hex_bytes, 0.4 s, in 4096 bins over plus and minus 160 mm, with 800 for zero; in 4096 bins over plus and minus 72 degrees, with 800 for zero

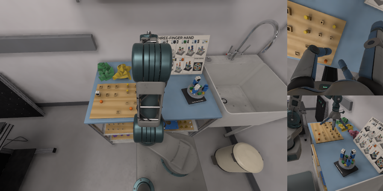R 27 577 483, 2 100 -4, 90 -3 -44, 36, tips 0 -28 157, 124 0 138, 0 28 157, -124 0 138. Base. Head -2 57. Camera 731, 0 83 55, 100 0 0

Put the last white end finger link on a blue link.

5E433E8C680D7FD6FCC54800800800800800800800800800800800800800800800800800
